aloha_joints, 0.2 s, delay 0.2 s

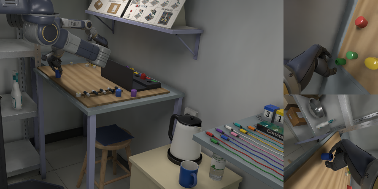R joints -21 66 -87 84 47 -50 -9, 280 293 889, 39 16 -91, -37 93 0, 19, tips 15 23 124, 15 70 126, 6 44 74, -10 40 66, -21 39 60. L joints 52 80 -84 33 90 -42 -53, 669 566 925, 15 40 -91, -94 35 0, 27, tips 15 -18 124, 15 -76 125, 6 -43 74, -10 -40 66, -21 -39 59. Torso joints 576. Base. Camera -171 -1325 1368, 51 79 -34, 85 -51 8
[0.913, 1.403, -1.473, 0.585, 1.573, -0.738, -0.922, 0.28, 0.015, -0.018, 0.124, 0.015, -0.076, 0.125, 0.006, -0.043, 0.074, -0.010, -0.040, 0.066, -0.021, -0.039, 0.059, -0.371, 1.156, -1.519, 1.459, 0.812, -0.871, -0.160, 0.20, 0.015, 0.023, 0.124, 0.015, 0.070, 0.126, 0.006, 0.044, 0.074, -0.010, 0.040, 0.066, -0.021, 0.039, 0.060, 0.576, 0.000, 0.000, 0.000]

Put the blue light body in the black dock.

[0.913, 1.403, -1.473, 0.585, 1.573, -0.738, -0.922, 0.28, 0.015, -0.017, 0.124, 0.015, -0.075, 0.125, 0.006, -0.043, 0.074, -0.010, -0.040, 0.066, -0.021, -0.040, 0.059, -0.371, 1.156, -1.519, 1.459, 0.812, -0.871, -0.161, 0.00, 0.015, 0.029, 0.124, 0.016, 0.062, 0.125, 0.006, 0.044, 0.074, -0.010, 0.040, 0.065, -0.021, 0.039, 0.060, 0.576, 0.000, 0.000, 0.000]
